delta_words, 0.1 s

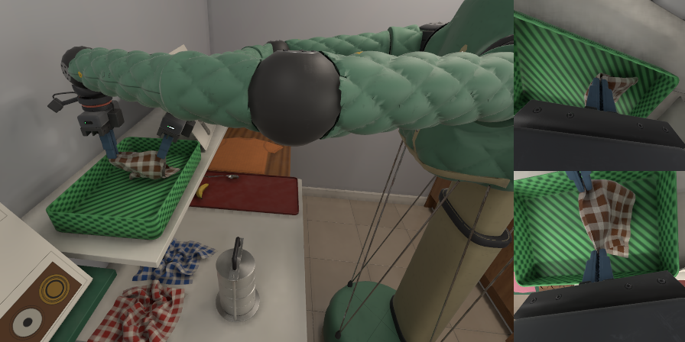R -235 350 623, -45 89 -1, -2 0 100, 3. L -363 352 620, 1 100 0, -2 0 100, 2. Base. Camera 827, 1 54 84, 100 -2 0

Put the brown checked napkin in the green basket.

R down 15 near 17 tipaway 0 close 3 L left 1 down 15 near 15 tipaway 0 open 2 B500500500
